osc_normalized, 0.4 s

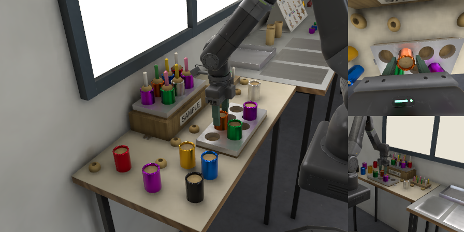R 442 27 61, -4 0 -100, 0 -100 0, 53. Base. Camera 60 863 607, 48 -72 -50, -85 -52 -7

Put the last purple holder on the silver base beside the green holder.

[0.004, 0.013, 0.152, 0.000, 0.004, 0.000, -0.17, 0.000, 0.000, 0.000]
